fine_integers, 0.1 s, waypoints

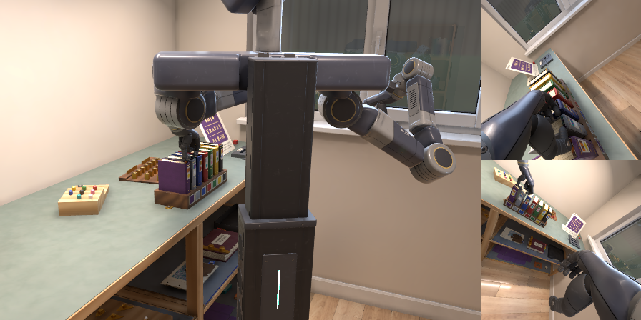R 324 -415 290, 14 0 -99, 78 62 11, 50, tips 15 14 124, 21 79 125, 4 79 125, -13 80 122, -27 82 109. L 453 171 159, -2 -3 -100, -86 51 0, 13, tips 17 -27 106, 17 -67 108, 6 -43 74, -10 -40 66, -21 -39 60. Base. Camera -1059 224 590, 95 -14 -28, -14 -99 2
32388,-41511,28989,13197,27123,901,4977,1453,1442,12397,2087,7891,12530,425,7947,12503,-1274,8035,12155,-2722,8200,10917,45341,17122,15879,15472,-27004,275,1344,1716,-2668,10643,1723,-6705,10816,589,-4319,7412,-992,-4043,6586,-2136,-3938,5972,0,0,0

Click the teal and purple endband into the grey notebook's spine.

32390,-41558,28989,13088,27176,913,4992,1465,1412,12400,2081,7964,12496,428,7935,12475,-1277,8084,12148,-2748,8231,10911,45326,17119,15947,15521,-27157,114,535,1714,-3017,10638,1842,-5871,10831,576,-4307,7413,-994,-4046,6601,-2115,-3939,5975,-38,23,-2
